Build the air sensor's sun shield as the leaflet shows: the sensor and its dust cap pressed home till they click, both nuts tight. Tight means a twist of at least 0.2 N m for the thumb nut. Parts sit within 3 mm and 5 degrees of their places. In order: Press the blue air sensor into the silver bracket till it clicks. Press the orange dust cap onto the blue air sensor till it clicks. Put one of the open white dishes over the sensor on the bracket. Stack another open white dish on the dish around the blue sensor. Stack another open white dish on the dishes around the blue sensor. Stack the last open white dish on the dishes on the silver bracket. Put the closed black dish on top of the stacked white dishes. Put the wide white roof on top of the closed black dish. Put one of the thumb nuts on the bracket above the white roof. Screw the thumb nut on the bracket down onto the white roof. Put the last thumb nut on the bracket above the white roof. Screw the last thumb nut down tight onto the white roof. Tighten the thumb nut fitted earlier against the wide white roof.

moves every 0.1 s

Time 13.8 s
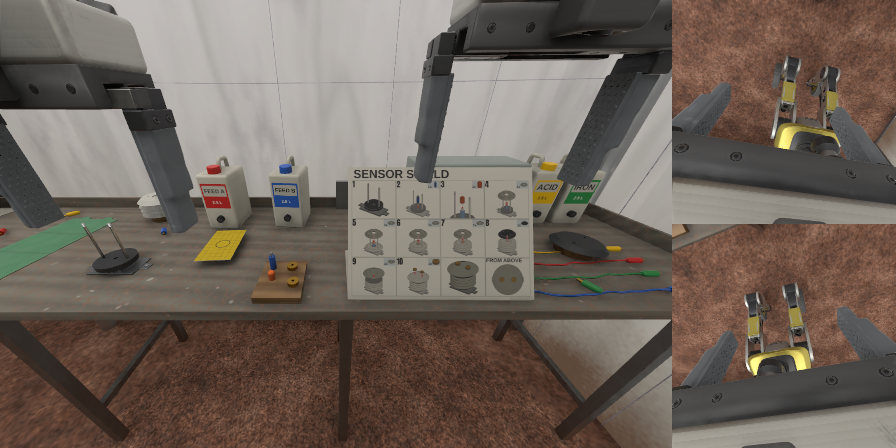C529 R532515296500600500600500493110e589478255 L453523291500600500600500493110e395482251

hold
R500497500 L500497500
R500491500e500491500 L500491500e500491500
R500483500e500482500 L500483500e500482500
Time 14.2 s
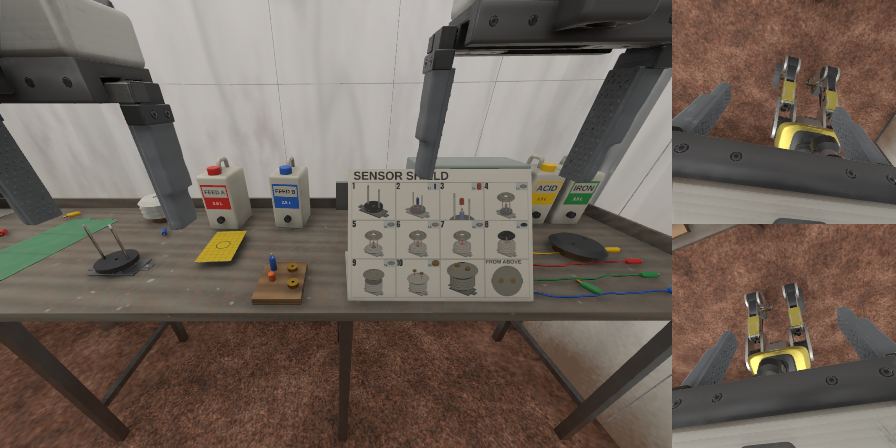C529 R532515296500600500600500493110e589479255 L453522291500600500600500493110e396483250

R500476500e500477500 L500476500e500477500
R500473500e499477500 L500473500e501477500
R500475500e499478500 L500475500e501477500
R500479500e500479500 L500479500e500479500
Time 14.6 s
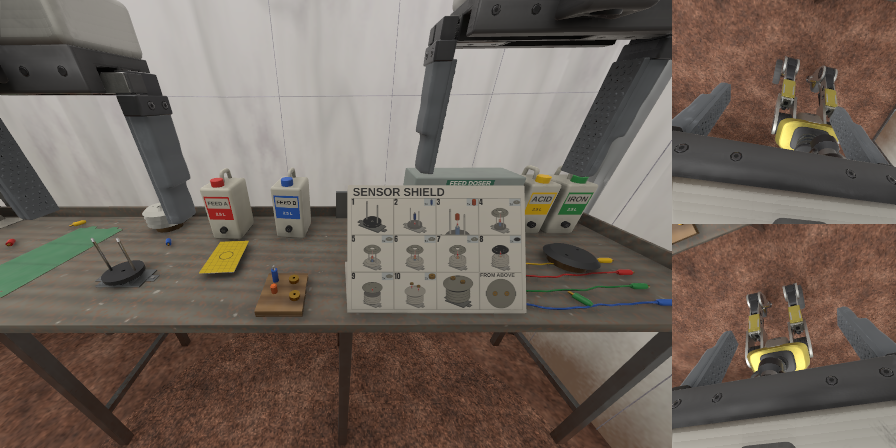C529 R532513296500600500600500493110e588479255 L453521291500600500600500493110e396483250

R500482500e501480500 L500482500e500480500
R500486500e502481500 L500486500e498481500
Re502488500 Le498489500
hold
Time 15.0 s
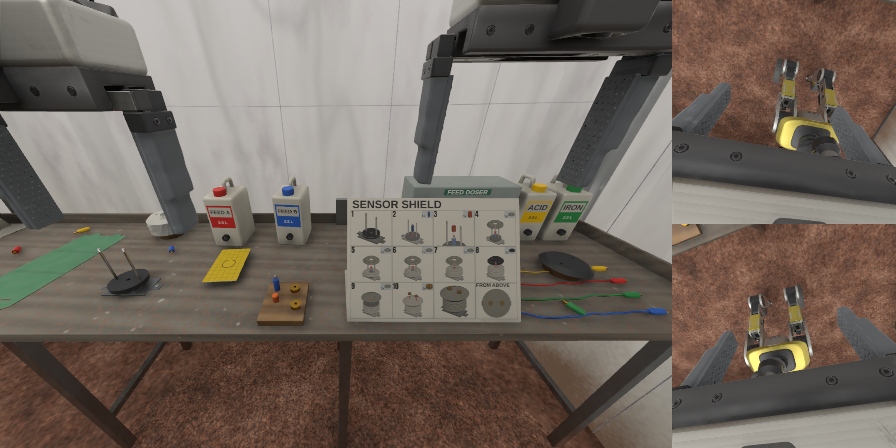C529 R532516296500600500600500493110e589478255 L453523291500600500600500493110e395482251

hold
R500499500
hold
hold
L501499500500500499500
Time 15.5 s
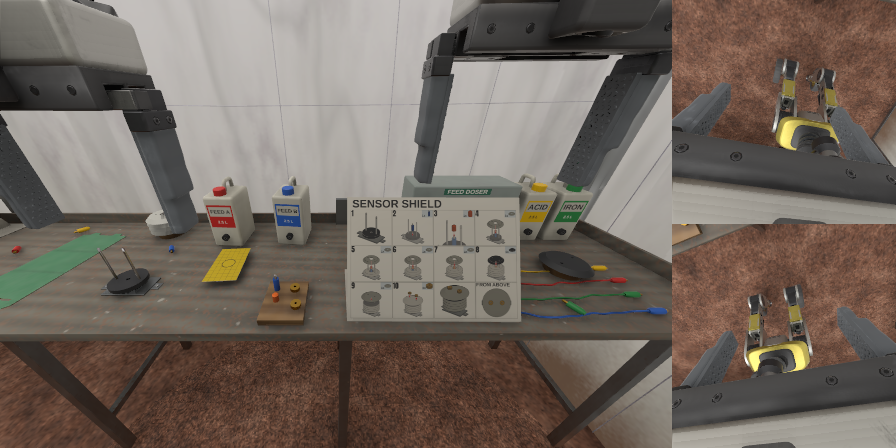C529 R532515296500600500600500493110e589478255 L453523291500600500600500493110e395482251

L502500499499498497500
L504500498498497494500
L506500497497495491500e495503495
L509500496496493488500e494504493
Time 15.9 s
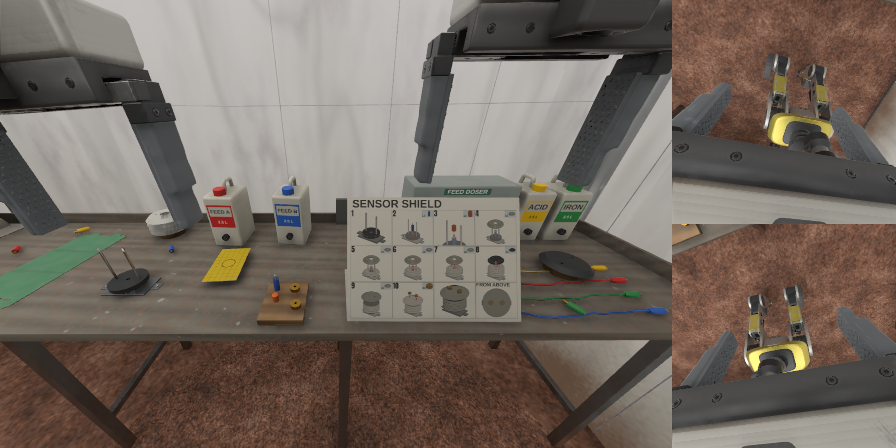C529 R532515296500600500600500493110e589478255 L455523290508600497600492497110e394483250

L512498496495491485500e491506492
L514496496494489482500e489509492
L516492497493487479500e487511491
L518488497491486476500e486513491
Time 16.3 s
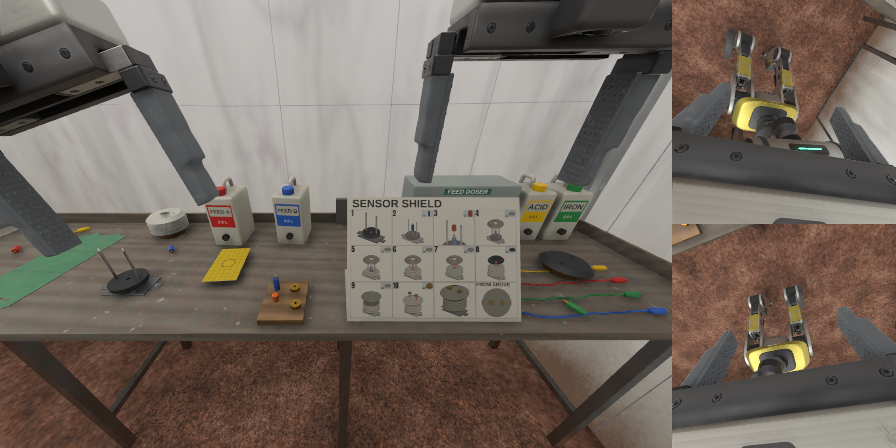C529 R532515296500600500600500493110e589478255 L461521289535594492593467515110e389486246

L519482499489484472500e485515490
L518476502487482469500e484517489
L516469506484480467500e483520490
L512463510481479465500e483522491
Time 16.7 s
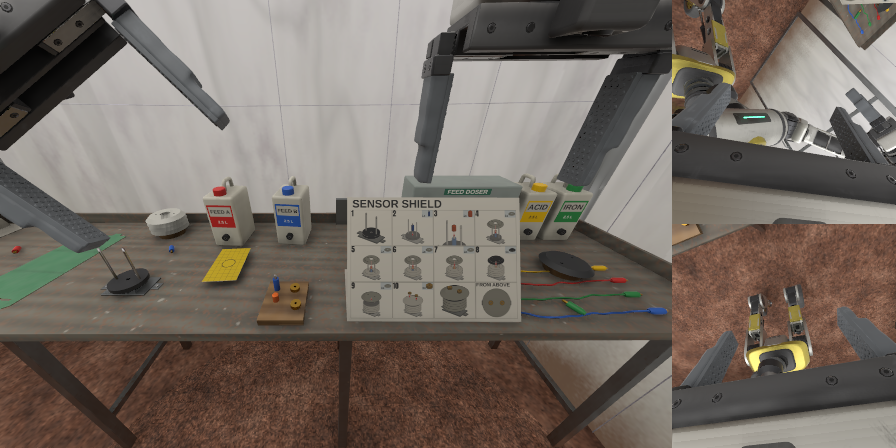C529 R532515296500600500600500493110e589478255 L469511289574567491563437546110e383494242

L506457515478479463500e483525491
L497453521474479460500e484527492
L487452529471479458500e484530494
L476453536467480457500e485532496
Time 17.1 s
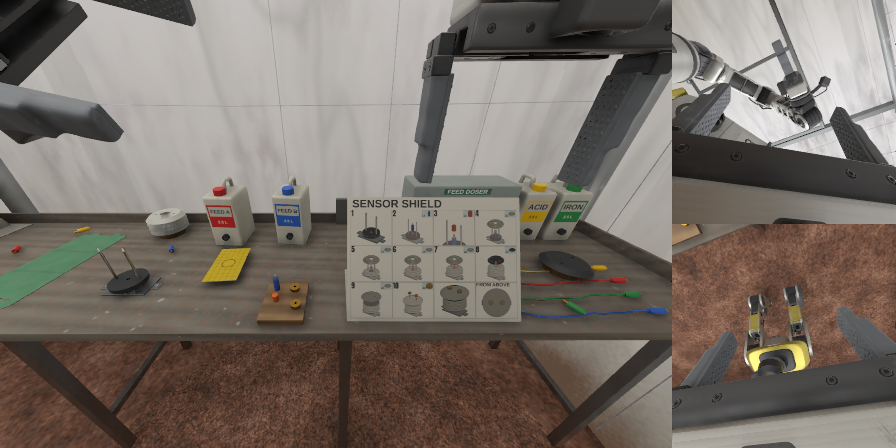C529 R532515296500600500600500493110e589478255 L468491298599513504505443582110e376505239

L466460542463483457500e486534499
L457471549459486456500e487537501
L452485555455488455500e490536504
L450503558451492455500e492537506
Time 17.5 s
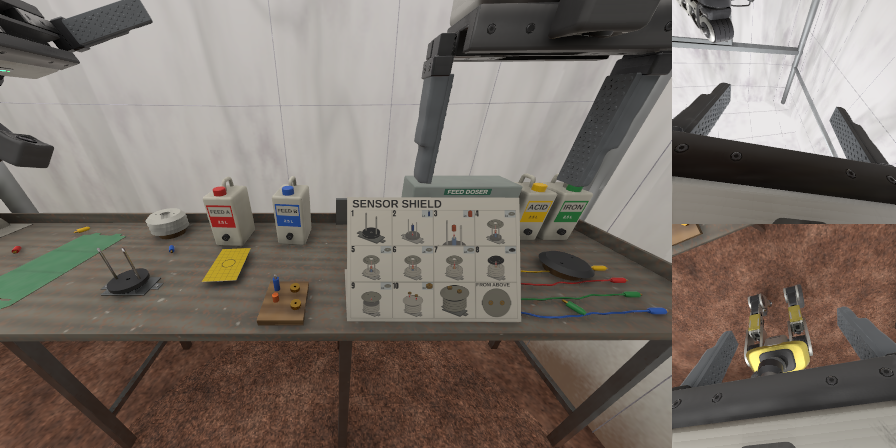C529 R532515296500600500600500493110e589478255 L451479319586462534467511594110e370520239

L454524560448496456500e494539510
L463545561444500456500e496539514
L475564561441504457500e499542519
L490581558439507458500e502542525
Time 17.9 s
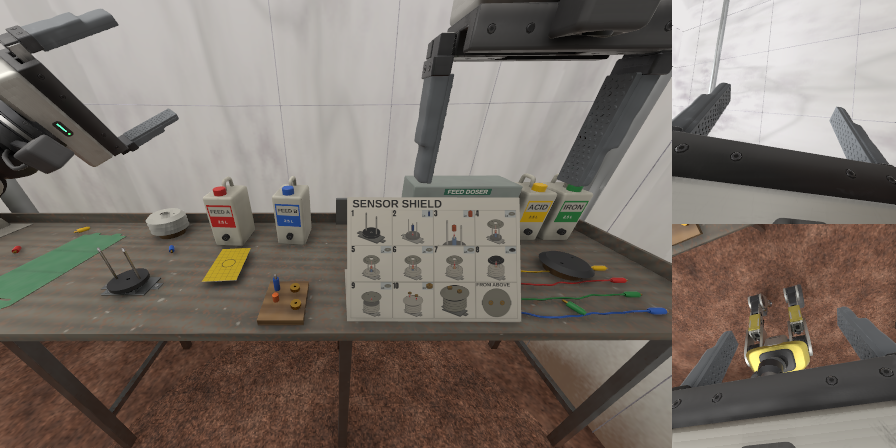C529 R532515296500600500600500493110e589478255 L435496345558461571501588548110e369536245

L504591553438509460500e507541531
L520593545439510464500e513537537
L528590540441510470500e518530542
L534583536445508476500e523523547
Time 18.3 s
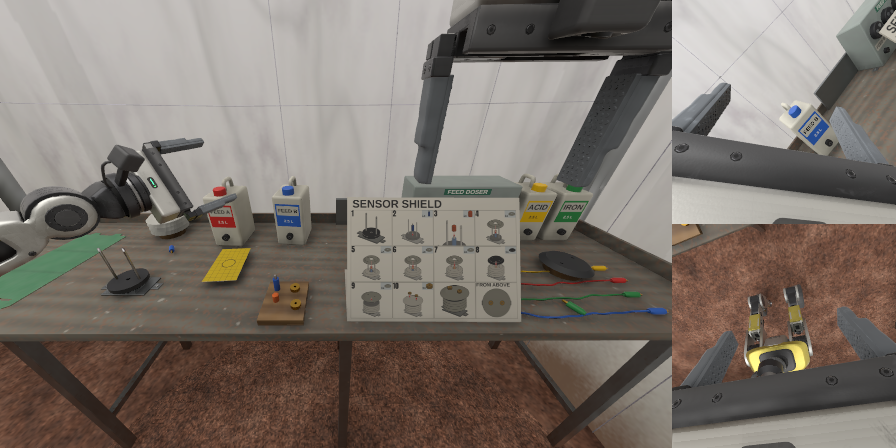C529 R532515296500600500600500493110e589478255 L442535365559503581551577461110e375552260

L539573530450507482500e527515548
L542564523454505488500e531506549
L543555515457505494500e533498547
L543546507459504499500e535491545
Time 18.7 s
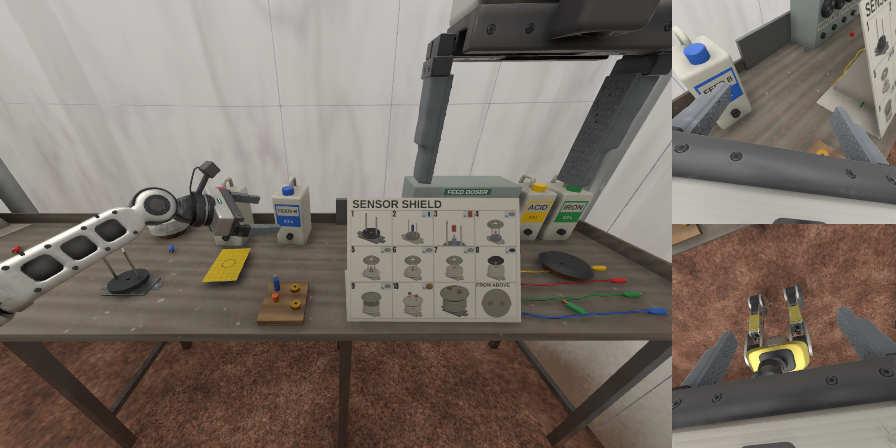C529 R532515296500600500600500493110e589478255 L460564375570541559555521420110e388556281

L541537501462503503500e537484542
L535528495465501507500e537477538
L527520491468499511500e535475530
L517512489472496514500e533471526
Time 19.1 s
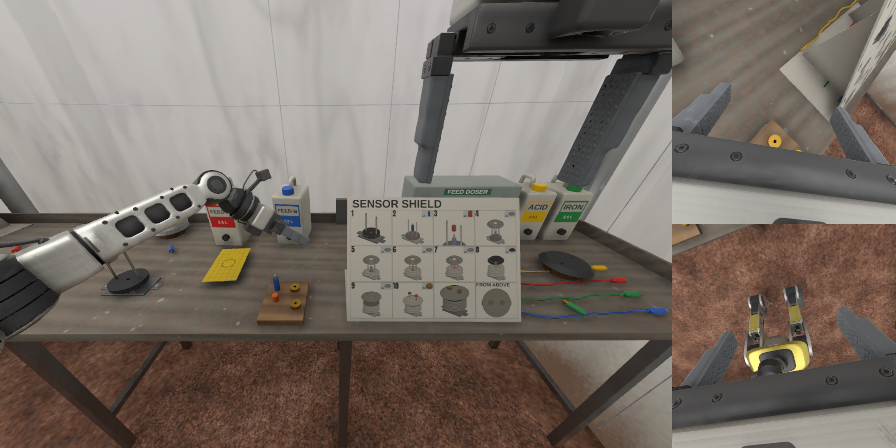C529 R532515296500600500600500493110e589478255 L475576374565571527554482418110e404548297

L508506488475494516500e530470520
L498500488479491518500e525470515
L490495490483489519500e521470509
L484492492487488519500e518471507
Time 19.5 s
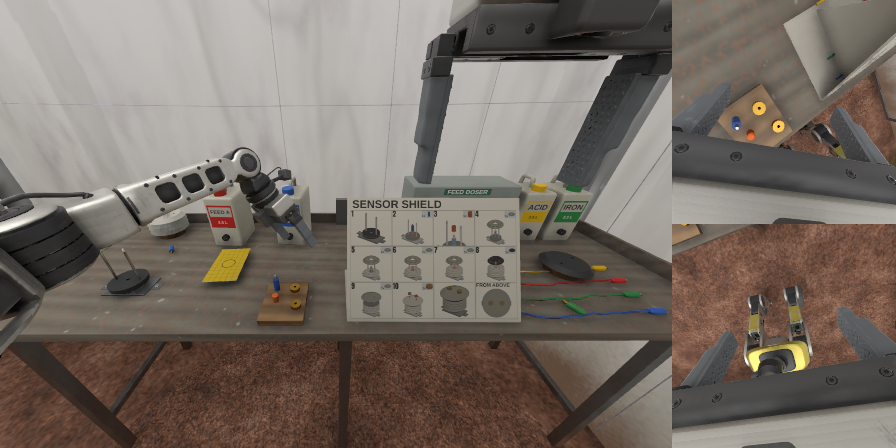C529 R532515296500600500600500493110e589478255 L475577369542590508570474433110e415535303

L481490492490487518500e513473503
L479488493492486517500e510477501
L479488494494487515500e508481500
L481488496496488513500e507482499
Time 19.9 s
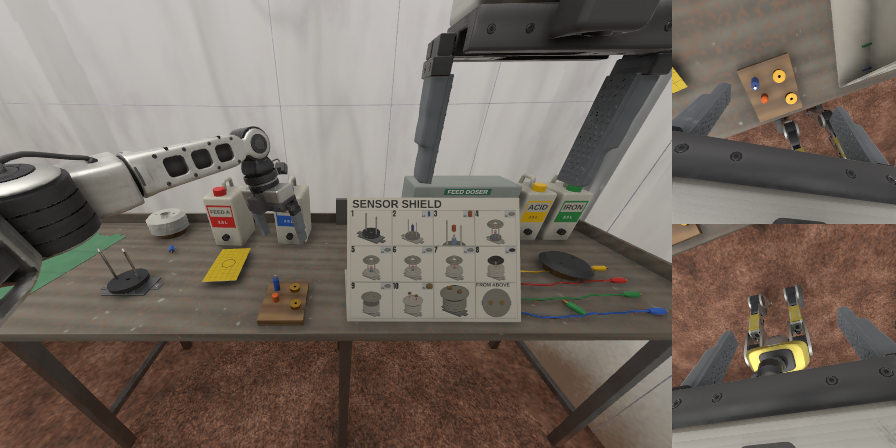C529 R532515296500600500600500493110e589478255 L467572366517599502587486452110e419525304

L482489496497489511500e505485499
L485490496498491509500e503487498
L488492497499493507500
L492495498499495505500
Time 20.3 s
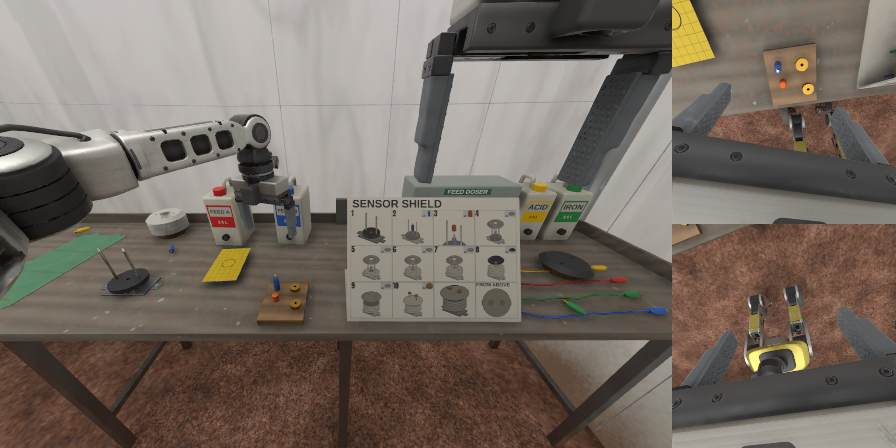C529 R532515296500600500600500493110e589478255 L460568365503600501594497465110e421519303

L495497499499497503500
L498499500
hold
hold
hold
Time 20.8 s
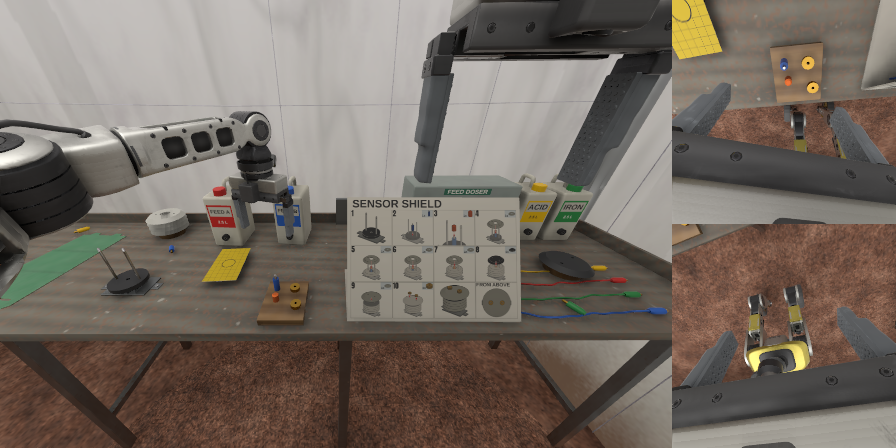C529 R532515296500600500600500493110e589478255 L459567364500600500595500468110e421518303

R499501500500500501500
R496502499499501503500
R491503498497503506500
R485505497495505509500
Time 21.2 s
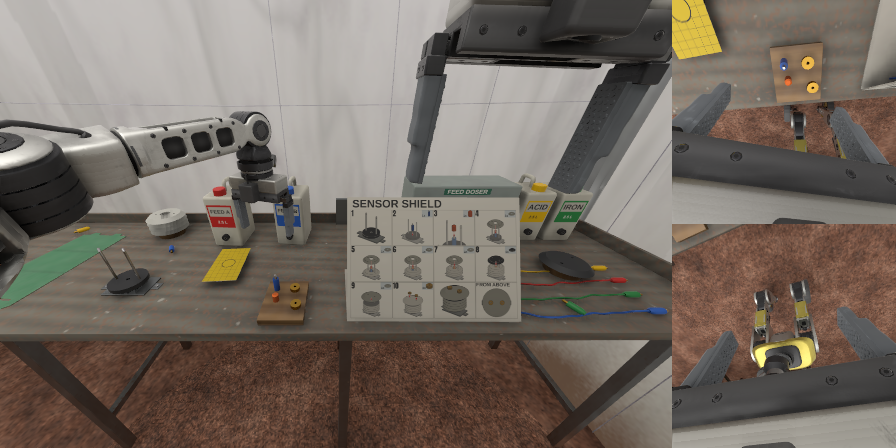C529 R529516295494600497599506490110e590479256 L459567364500600500595500468110e421518303

R480506496493507512500e502503504
R476505494491509514500e503504503
R471503493489512517500e504506505
R467500493486515520500e506508507
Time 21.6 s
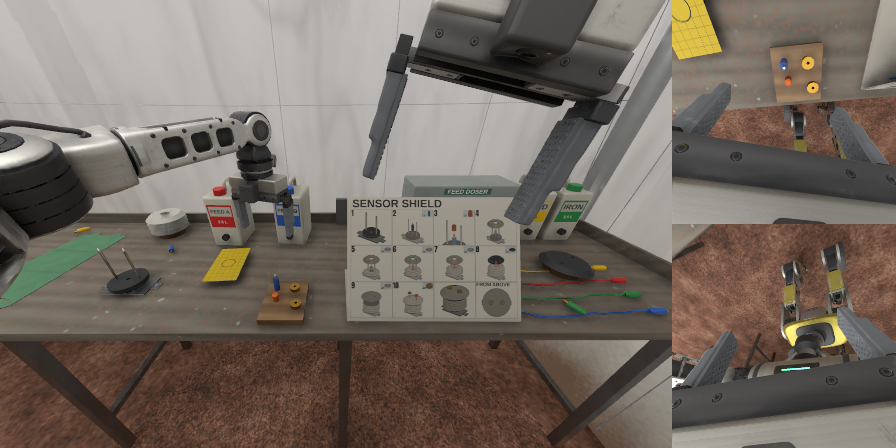C529 R518518293470594486593525473110e591480258 L459567364500600500595500468110e421518303

R465496493483518522500e507509507
R463492494479520523500e508510508
R462486498475523524500e508511509
R463480504470526524500e508512509
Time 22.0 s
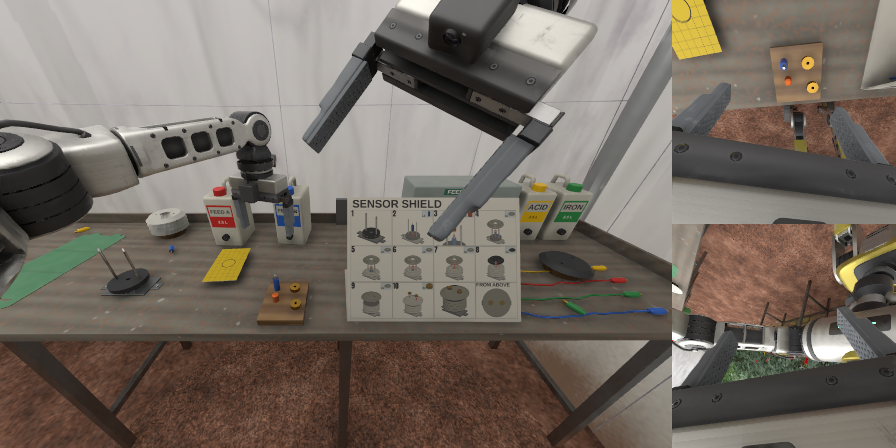C529 R502513291434571474567538436110e594485261 L459567364500600500595500468110e421518303

R466475510465528524500e509513509
R470471519460531524500e509515509
R477470530455533523500e510516508
R485473541451533522500e510517508
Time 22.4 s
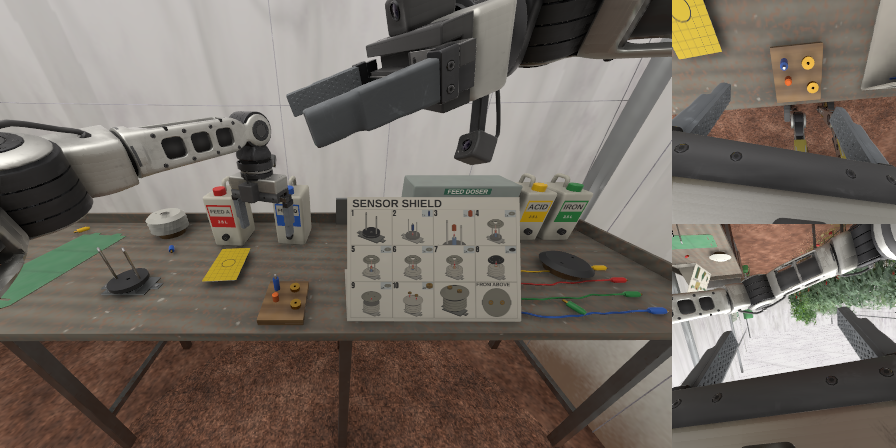C529 R490501301406527482519500402110e597490265 L459567364500600500595500468110e421518303

R495480552447534522500e511517508
R504491561442534521500e511518508
R514505568439533520500e510519507
R523522569436533519500e510520506
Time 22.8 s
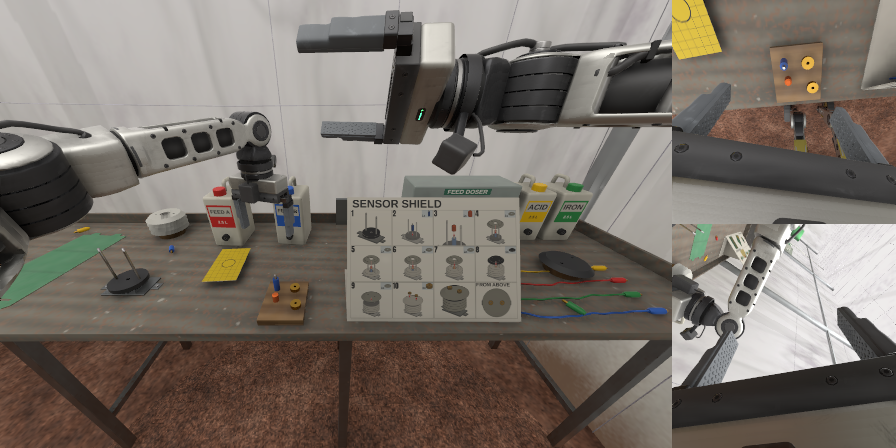C529 R493500328403498523487423437110e601497268 L459567364500600500595500468110e421518303

R530540566434533518500e511519505
R535555556436533517500e510518504
R536564542440532514500e509516502
R535566526445529509500e507513501
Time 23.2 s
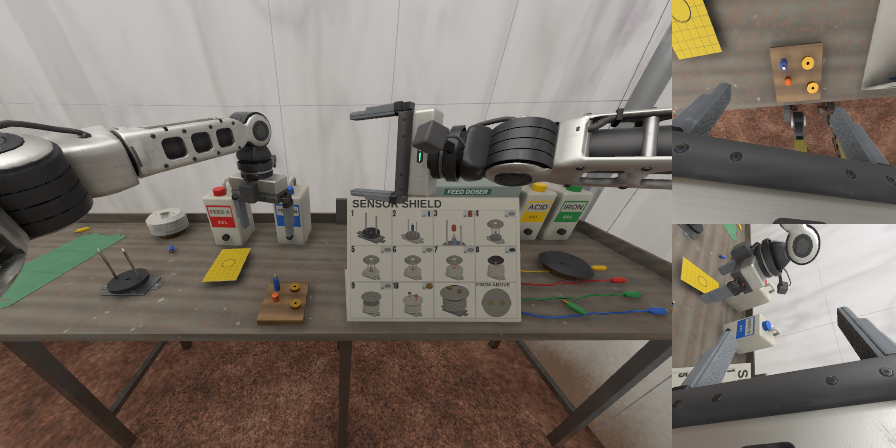C529 R508524349423518561501404529110e605505270 L459567364500600500595500468110e421518303

R533558514453528505500e505509500
R530553500460525501500e504505499
R529545492465523498500e503502498
R528540484468520496500e502501498
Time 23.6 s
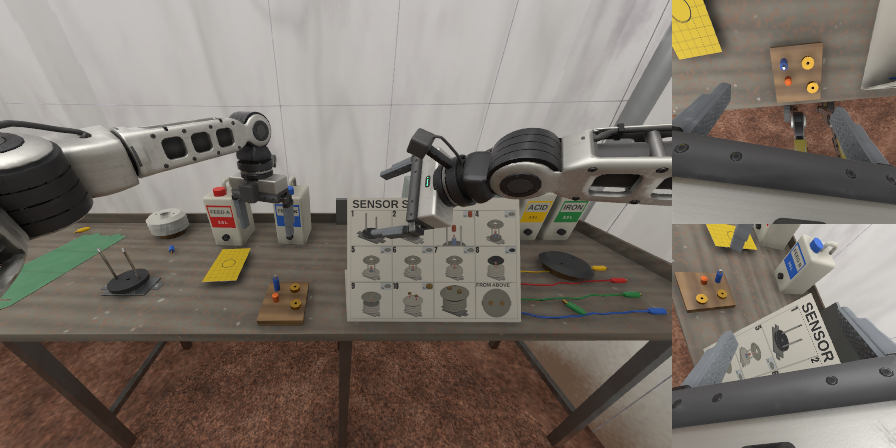C529 R521546348445554564522436573110e607508269 L459567364500600500595500468110e421518303

R526537478470518494500e502501498
R525532473472517493500e501501499
R524528469473516493500e501500499
R523525467475514493500e501500498
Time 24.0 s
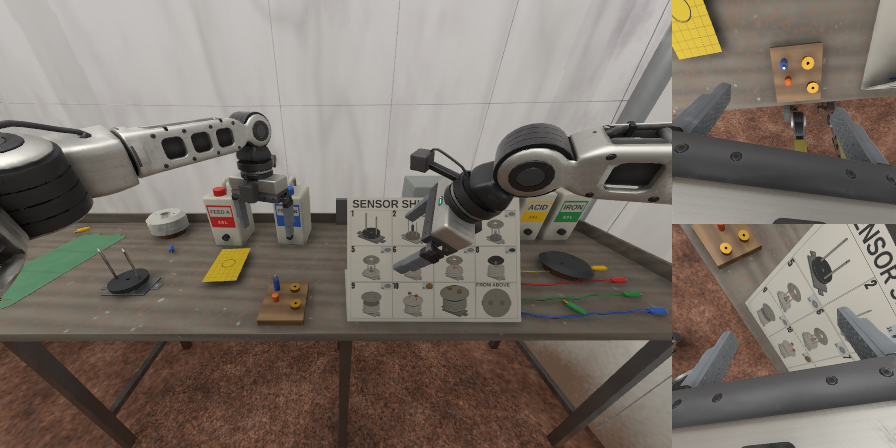C529 R532559336466582546537467587110e609509268 L459567364500600500595500468110e421518303

R522520466477513492500e501500499
R520516466479511492500e501501499
R518512468481509492500e501500499
R516509471484508492500e500501500
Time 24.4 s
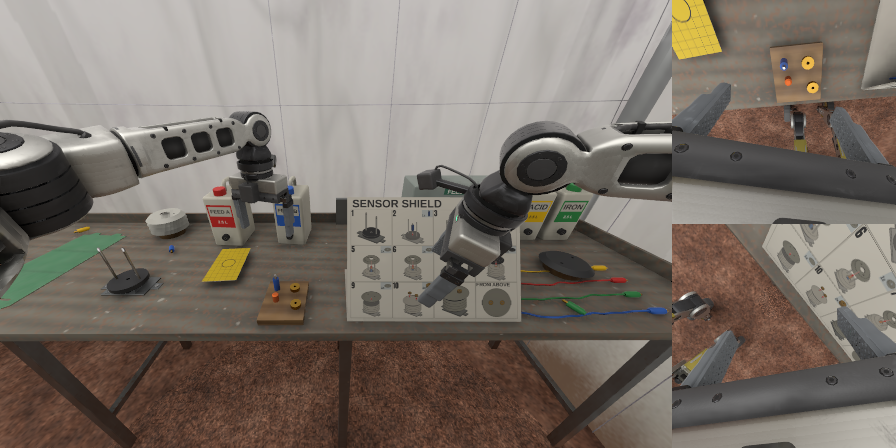C529 R540565322481595524549488587110e609509267 L459567364500600500595500468110e421518303

R514505474486507493500
R512504477488505494500
R510502481490504495500
R508501485492503496500
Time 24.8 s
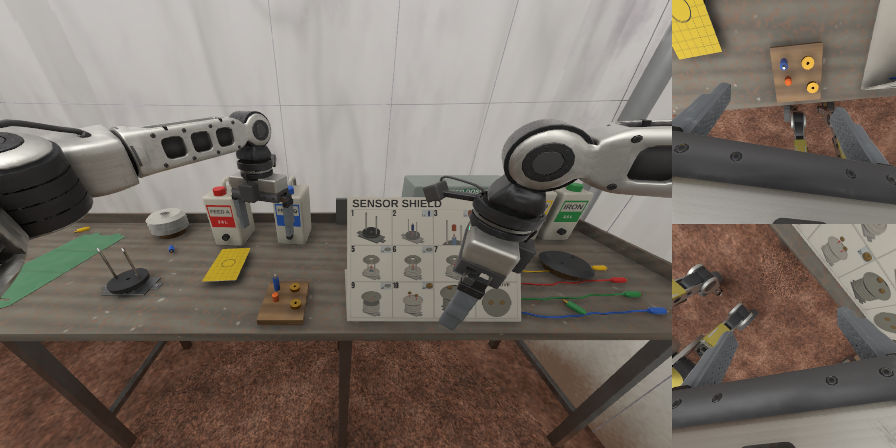C529 R545567312490599509555498584110e609509267 L459567364500600500595500468110e421518303

R506501489495502497500
R503501494497501498500
R501500498
hold
R500500500
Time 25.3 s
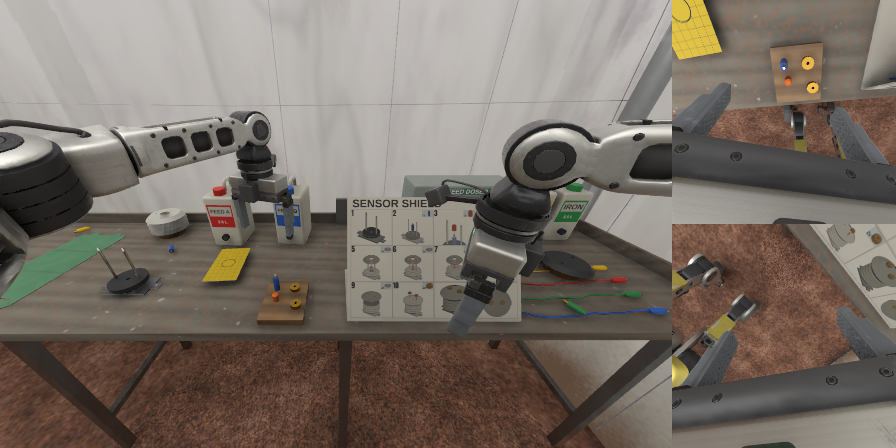C529 R546567310493600505556500583110e609508267 L459567364500600500595500468110e421518303

hold
hold
R500504500e501507501 L500504500e500503500
R500512500e501515501 L500512500e500510500
R500520500e500521501 L500520500e500518500
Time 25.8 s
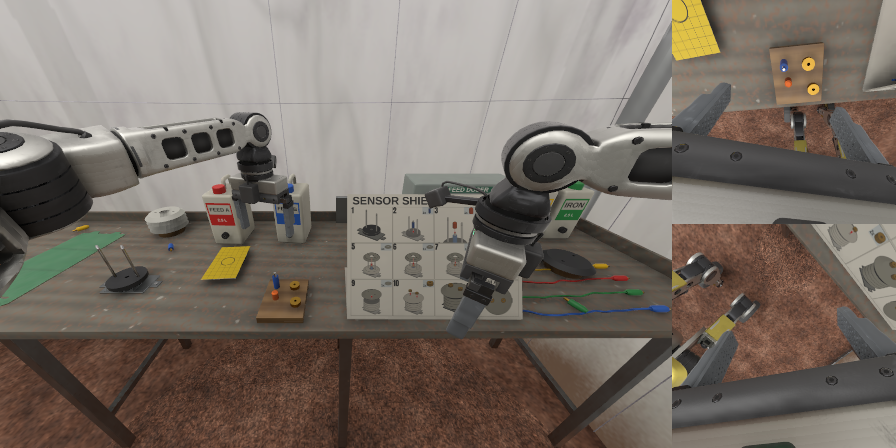C529 R546567310493600505556500583110e610508267 L459568364500600500595500468110e421517303

R500525500e500523501 L500525500e499523500
R500525500e500523501 L500525500e499523500
R500523500e500522500 L500523500e500522500
R500522500e500522500 L500522500e500522500
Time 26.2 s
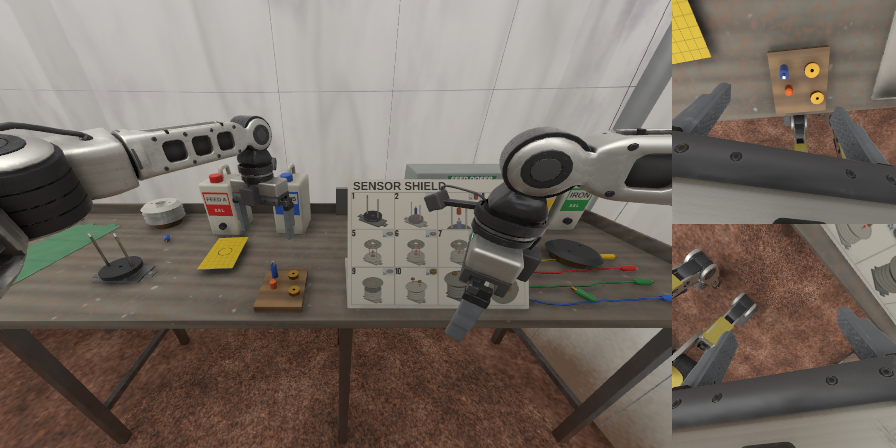C529 R546569310493600505556500583110e610509267 L459569364500600500595500468110e421517303

R500518500e500520500 L500518500e501521500
R500511500e499516499 L500511500e501516500
hold
R500500500
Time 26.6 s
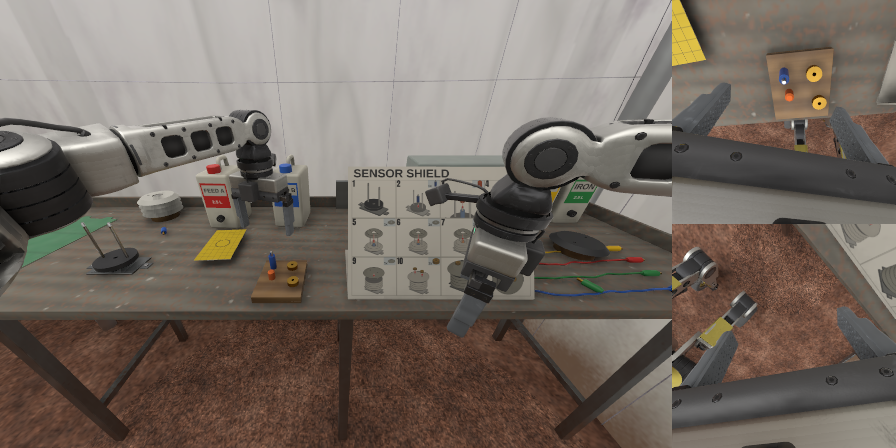C529 R546566310493600505556500583110e610509267 L459566364500600500595500468110e421518303

L500500500
hold
hold
L500510500
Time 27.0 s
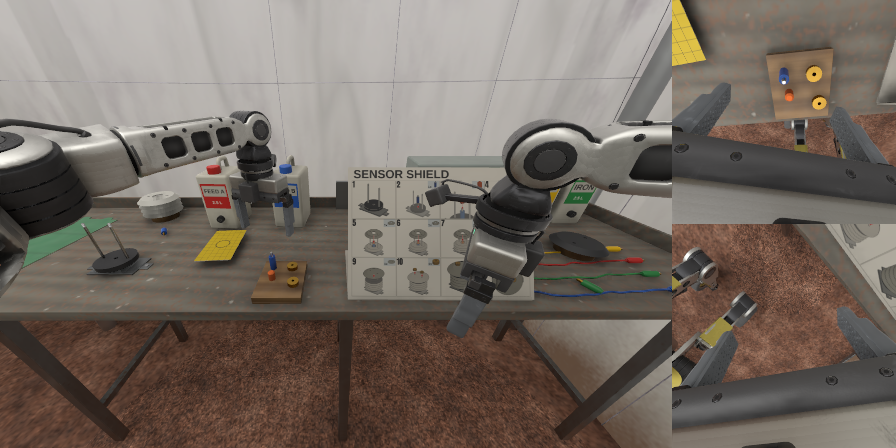C529 R546567310493600505556500583110e610509267 L459567364500600500595500468110e421518303

L500519500
L500521501500501500500
L500516501
L501509500
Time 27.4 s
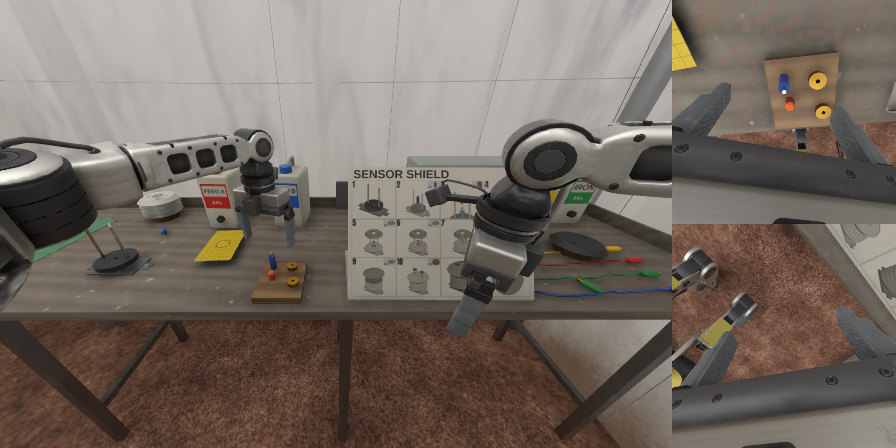C529 R546567310493600505556500583110e610509267 L459575365500600500594500467110e420522304

hold
hold
hold
L500511500
L500522500
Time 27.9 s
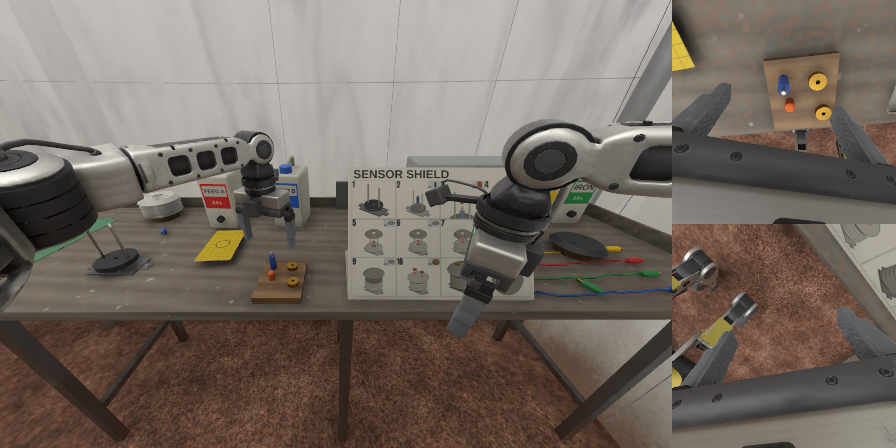C529 R546567310493600505556500583110e610509267 L459577365500600500594500467110e420523304

L499527500500499501500
L499523500e499508501
L500521500e499507500
L500517500e499506500
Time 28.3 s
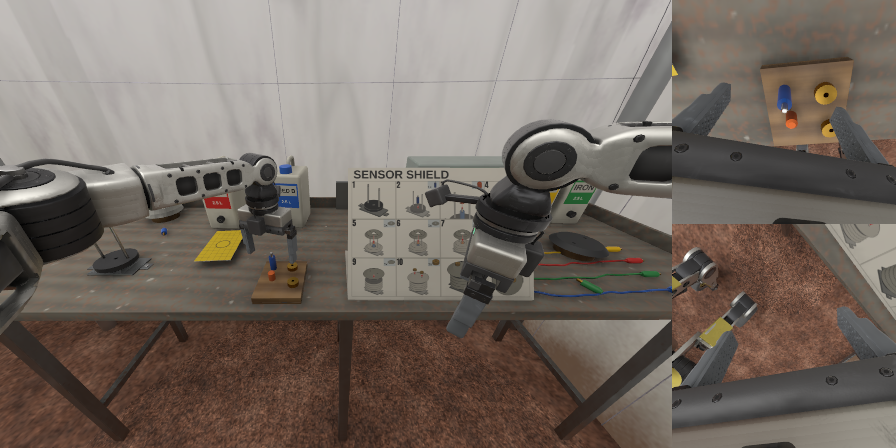C529 R546567310493600505556500583110e610509267 L459587365500600500595500468110e420527304

L500511500
hold
hold
L500500500500500500460
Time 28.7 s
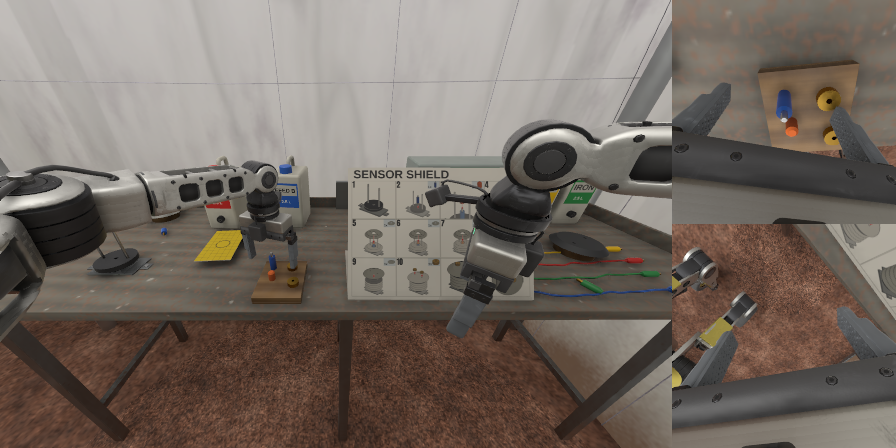C529 R546567310493600505556500583110e610509267 L459590365499600500595500468110e420528305

L500500500500500500460
L500500500500500500460
L500500500500500500460
L500500500500500500460
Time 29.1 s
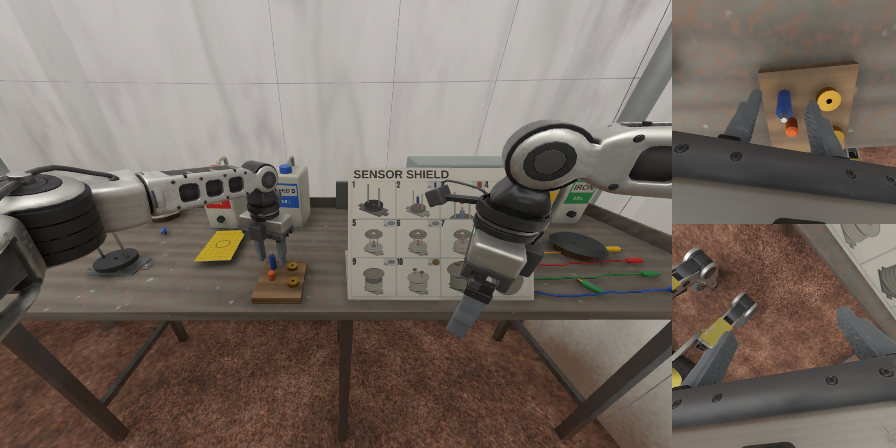C529 R546567310493600505556500583110e610509267 L459590365499600500595500468033e420528305

L500500500500500500467
hold
hold
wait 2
R500498500 L500497500
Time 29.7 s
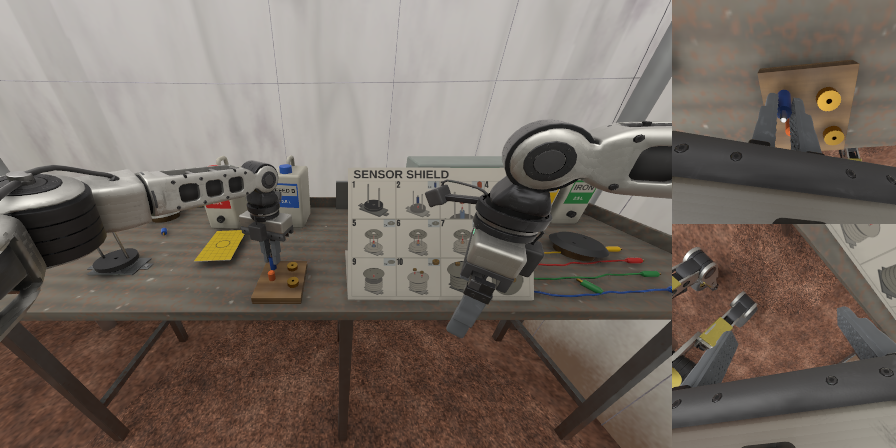C529 R546567310493600505556500583110e610509267 L459590365499600500595501468015e420528305

R500491500e500491500 L500491500e499490500
R500483500e500481500 L500482500e499481500
R500477500e500476500 L500476500e499476500
R500475500e500476500 L500475500e499476500
